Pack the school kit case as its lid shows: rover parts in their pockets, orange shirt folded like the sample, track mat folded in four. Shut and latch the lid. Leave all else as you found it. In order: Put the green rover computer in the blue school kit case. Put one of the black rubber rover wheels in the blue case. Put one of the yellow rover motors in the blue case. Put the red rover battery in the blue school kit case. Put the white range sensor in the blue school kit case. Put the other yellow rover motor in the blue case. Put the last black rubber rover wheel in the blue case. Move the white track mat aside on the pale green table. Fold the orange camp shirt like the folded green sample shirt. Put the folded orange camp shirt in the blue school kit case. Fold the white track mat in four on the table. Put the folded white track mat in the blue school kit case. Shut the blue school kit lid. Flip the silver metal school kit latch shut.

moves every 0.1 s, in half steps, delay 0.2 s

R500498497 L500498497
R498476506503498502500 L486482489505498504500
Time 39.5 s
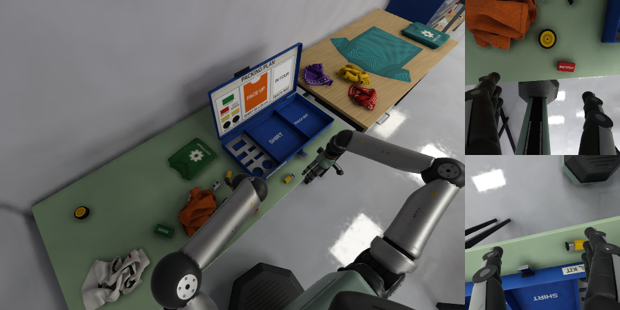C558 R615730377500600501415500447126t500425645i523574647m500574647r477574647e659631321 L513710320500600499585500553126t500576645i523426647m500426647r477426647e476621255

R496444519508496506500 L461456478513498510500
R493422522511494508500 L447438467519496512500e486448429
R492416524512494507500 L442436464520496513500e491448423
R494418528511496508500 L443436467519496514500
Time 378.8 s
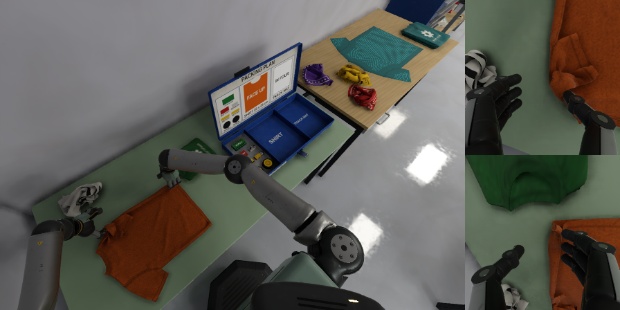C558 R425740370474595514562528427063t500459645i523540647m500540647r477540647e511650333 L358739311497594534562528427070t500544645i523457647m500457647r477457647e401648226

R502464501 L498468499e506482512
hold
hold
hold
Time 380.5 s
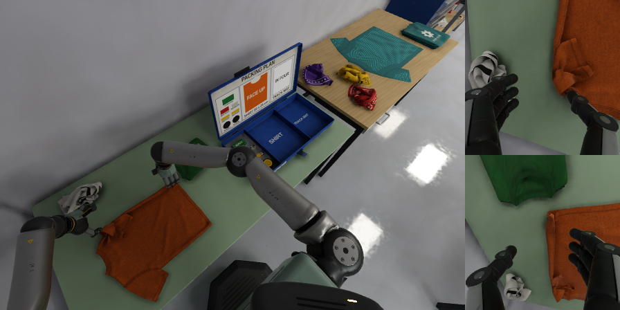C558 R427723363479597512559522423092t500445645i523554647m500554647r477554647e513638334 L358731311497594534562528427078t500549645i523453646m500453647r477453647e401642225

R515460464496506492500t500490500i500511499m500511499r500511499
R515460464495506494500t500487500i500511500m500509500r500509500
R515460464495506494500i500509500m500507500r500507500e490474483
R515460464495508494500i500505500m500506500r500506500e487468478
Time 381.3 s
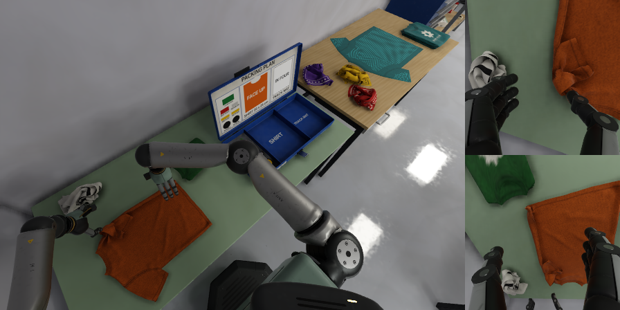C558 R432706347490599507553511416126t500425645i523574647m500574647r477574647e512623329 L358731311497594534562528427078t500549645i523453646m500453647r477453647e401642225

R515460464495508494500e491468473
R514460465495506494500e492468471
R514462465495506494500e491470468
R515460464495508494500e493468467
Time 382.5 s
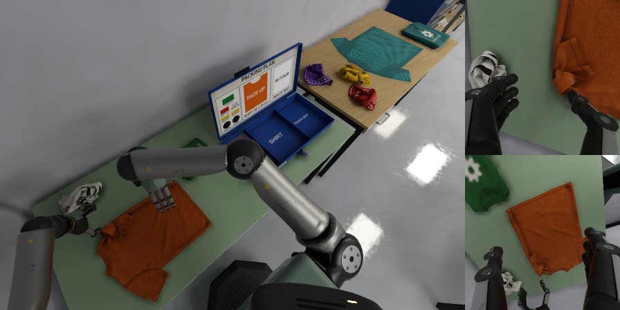C558 R437688331500600500544500410126t500424645i523574647m500574647r477574647e512607317 L358731311497594533562528427078t500549645i523453646m500453647r477453647e401642225

Lt500502500i500496500m500498500r500496500
Lt500508502i500487500m500492501r500487500
Lt500517502i500466496m500482501r500466496
Lt500520501i500453486m500478500r500454486
Lt500517499i500460482m500482498r500461483
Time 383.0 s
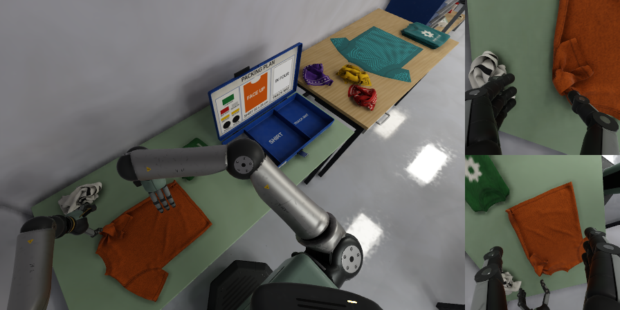C558 R437688331500600500544500410126t500424645i523574647m500574647r477574647e512607317 L358731311497594534562528427095t500557647i523437647m500444648r477437647e401642225

Li500480488
Lt500508498i500493494m500496499r500491493
Lt500504499i500497497
hold
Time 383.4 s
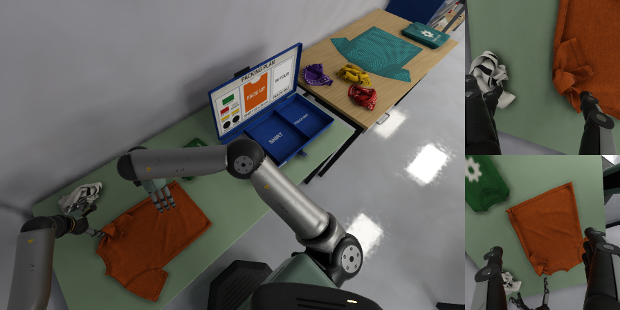C558 R437688331500600500544500410126t500424645i523574647m500574647r477574647e512607317 L358731311497594534562528427126t500573646i523400631m500427646r477399630e401642225

Ri500502499r500501499
Ri500509496r500509496
Ri500517491r500517491
Ri500522487r500517491
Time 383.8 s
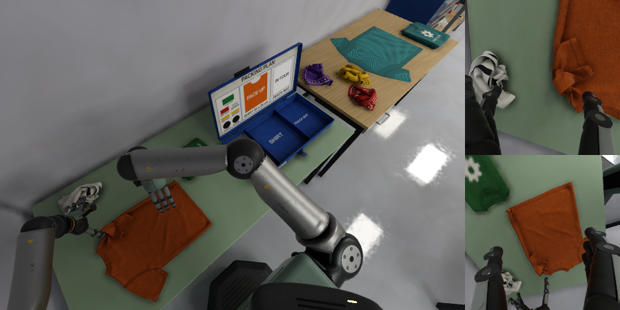C558 R437688331500600500544500410126t500424645i523577646m500574647r477577645e512607317 L358731311497594534562528427126t500576645i523397629m500426646r477398630e401642225

Ri500517489r500517489
Ri500512491r500514490
Ri500507494
hold
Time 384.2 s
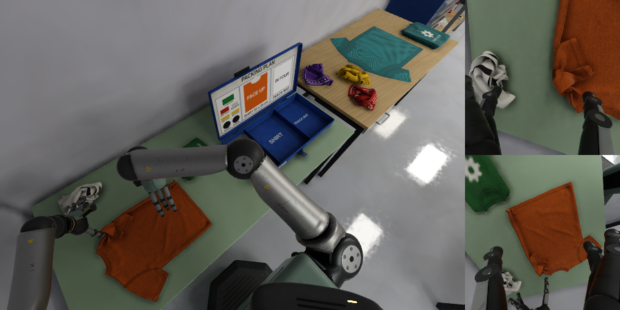C558 R437688331500600500544500410126t500424645i523598633m500574647r477598633e512607317 L358731311497594534562528427126t500576645i523397629m500426646r477398630e401642225

hold
R503512510502498501500t500503499m500496500 L508500496497510500500t500496500m500504500
R501526518503496502500t500507499m500493500 L515502494495522504500t500493500m500508500
R500534523503496502500t500509499m500491500 L518502493495526504500t500491499m500510500
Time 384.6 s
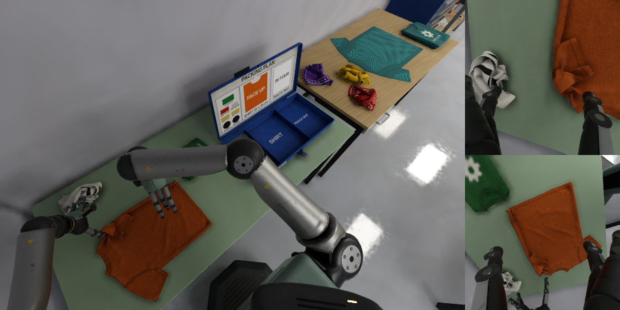C558 R437689331500600500544500410126t500426646i523602629m500573647r477602630e512607317 L358731311498594533560527425126t500575645i523397629m500427646r477398630e401642226

R500532523503496502500t500510500m500490500 L516502492495526504500t500490499m500510500
R499532522503496502500t500509500m500490500 L516500492494528505500t500491500m500510500
R499530522503496502500t500508500m500490500 L517502490494528505500t500492500m500510500
R499532522503494502500t500507500m500489500 L517502490495526504500t500493500m500511500
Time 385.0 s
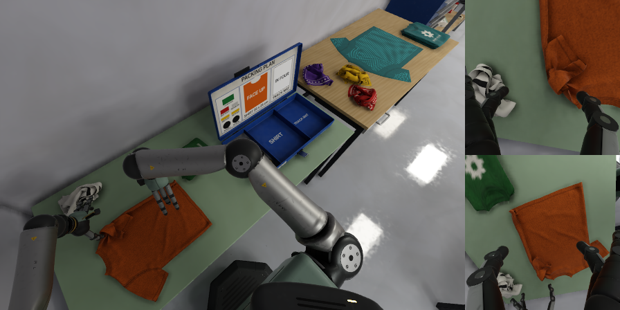C558 R436697337499600503547503412105t500437645i523603629m500560647r477602630e511611320 L361732309501596529542526413105t500563645i523397629m500440647r477398630e402640227

R499530522505494504500t500506500m500489500 L517504490495526504500t500494500m500511500
R500532523505496504500t500506500m500489500 L518502493494526505500t500493500m500511500
R500532523503496502500t500507500m500489500 L518502493494526505500t500493500m500511500
R500530523503494502500t500508500m500489500 L518500493495526504500t500492499m500505500
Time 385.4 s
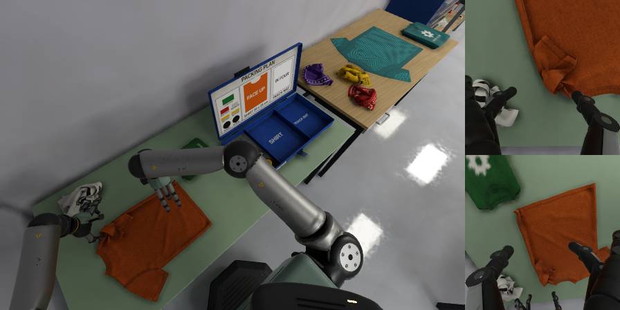C558 R434704342497600505550506414085t500444646i523603629m500547647r477602630e510615322 L364733307503597524523523405084t500556645i523397629m500454647r477398630e402639229

R499530522503494502500t500509500m500495500 L517502490495526504500t500491499m500505500
R499530522505496504500t500509499m500495500 L517502490494526505500t500491500
R500532520504496505500t500509499m500496500 L516504492494526505500t500491500m500503500e509510522
R500532523502496504500t500509500e493536510 L516502492495526504500t500499500i500501501m500506499e506514519
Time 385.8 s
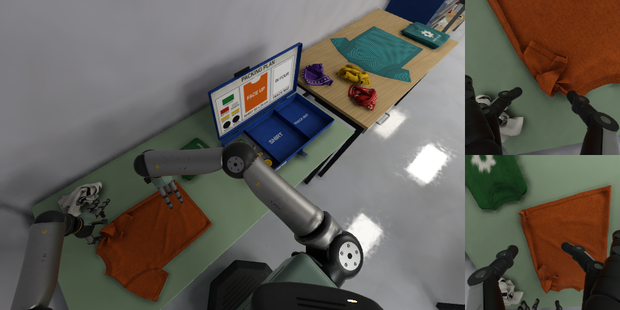C558 R433711347495600508554509416067t500453646i523603629m500538647r477602630e509620324 L367734306505598519503519402068t500547645i523397629m500461647r477398630e403637230

R499532524503494502500t500499500m500499500e488540506 L517504490495526504500t500491499i500505504m500519496r500502502
R497532520503494502500t500506500i500498502m500489498r500499500e489540504 L518502493494528505500t500498500i500500501m500499500r500499499
R498530519503496502500t500501500i500500501m500499500r500500499e491540506 L516502492494526505500t500497500i500499499m500494501r500499499e511506518
R501530521503496502500t500505500r500501499 L517502490495526504500e505512514
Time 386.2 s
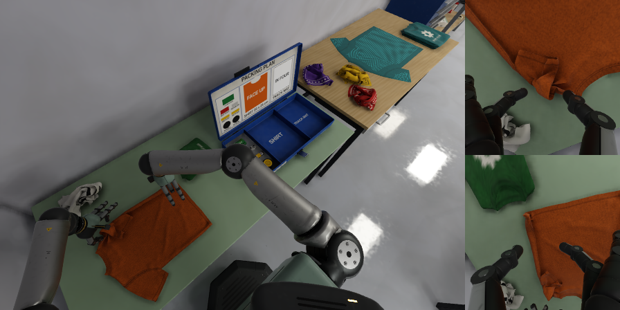C558 R432719352493599509557512418057t500459645i523602629m500533647r477602630e509627326 L370735304505599514482515403051t500540645i523400631m500472645r477399631e404637232

R500530523505494504500 L517504490493526502500
R499530522505494504500 L517502490494526505500r500498498
R499530522503496502500i500502498e492544501 L518500493494526505500
R499532522503496502500i500502498 L518502493495526504500
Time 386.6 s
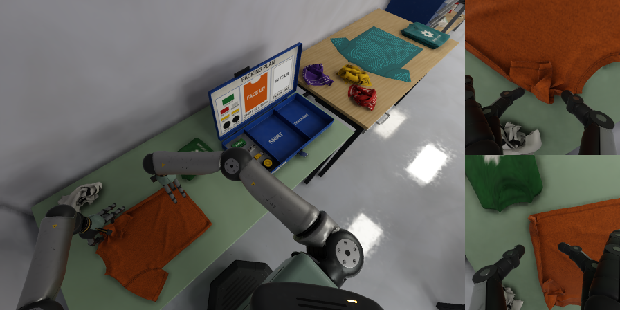C558 R431726358491599512560515421053t500463645i523601631m500533647r477603629e508632327 L373736302504600509462510408059t500540645i523398629m500463646r477399631e404638233

R500532523503496502500 L516504492495526504500e506508515
R499530522505494504500 L517502490494526505500e504508511
R497530520e488542496 L517502490494526505500
R501532521503496502500i500503497e488544493 L516502492495526504500
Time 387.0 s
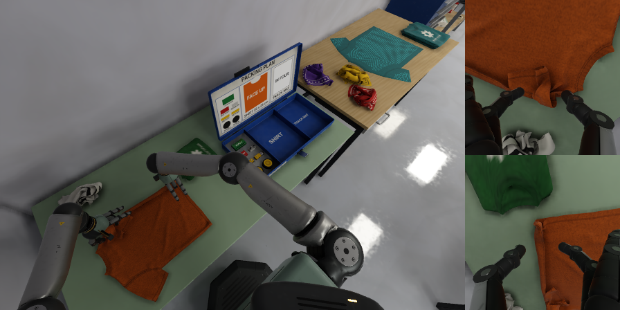C558 R430733363489598514562518424053t500463645i523601631m500534647r477603629e507640327 L376737301502600503444504417059t500540645i523398629m500463646r477399631e405637234

R500528520503496502500e487538490 L516502492495524504500
R502516511503496502500e493524492 L511500496496514502500
R504504501
hold
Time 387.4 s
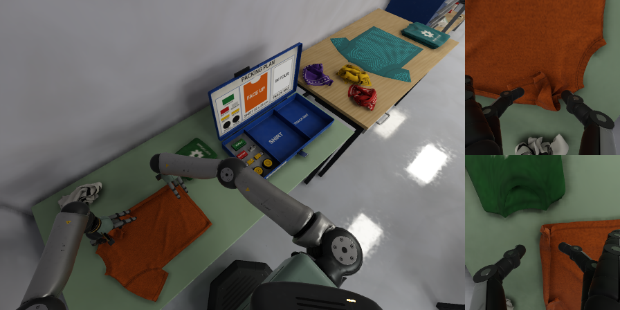C558 R429739367487598516564520426053t500463645i523601631m500534647r477603629e506645327 L378738299500600500431500427059t500540645i523398629m500463646r477399631e405636234

L505498496500500500500
R506498499
L503498500
Rt500502500i500502498m500498500 Lt500498500m500502500r500498498
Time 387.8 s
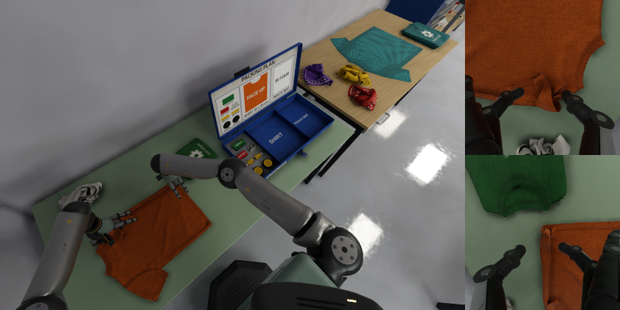C558 R429739367487598516564521426053t500463645i523601631m500534647r477603629e506646327 L378738299500600500431500428059t500540645i523398629m500463646r477399631e406636235

R506502499m500496499 L504502501m500504500r500499499
R506508499t500508498i500500499m500488497r500497503 L502506501t500492499i500503503m500512498r500501500
R506510499t500502500i500502498m500499500r500499500 L502508501502498501500t500499500i500499500m500501500r500498498
R504508501t500501500i500504496m500503501 L500508500m500497500r500496496
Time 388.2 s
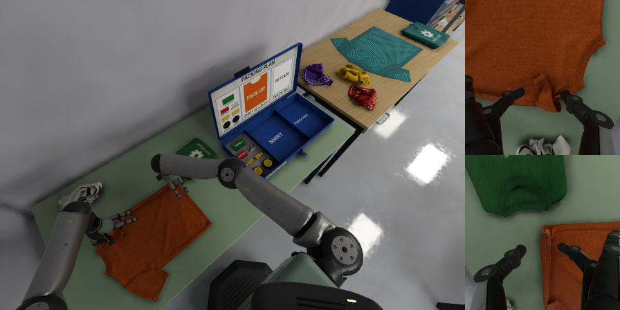C558 R429741367487598516564521426045t500466645i523599632m500529646r477602629e506647327 L378739300500600500431500428052t500537645i523398630m500468646r477401632e406637235

R506508499i500504496r500501499 L500508500500498500500m500494501r500497498
R505508496r500502498 L502508501499498502500i500499499r500497498e503520512
R506510499 L502510501499498502500r500496497e503524512
R504510501r500504496 L500510500500498500500r500498498
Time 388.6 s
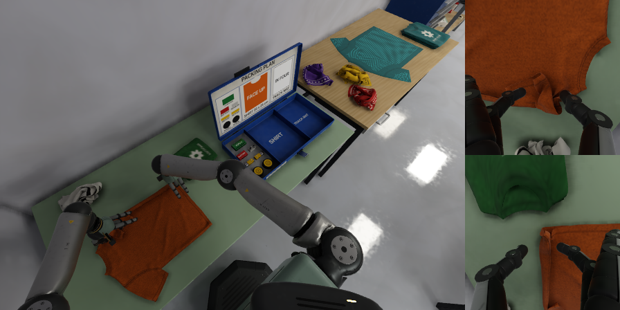C558 R429743367487598516564521426047t500467645i523598633m500531647r477599632e505648326 L378742300500600500432500427055t500537645i523399630m500465646r477400631e406639236

R504508498r500503498 L500508500500498500500
R504506498i500504496 L502508501
R506508499r500503497 L502508501500498500500
R507510500 L502508501
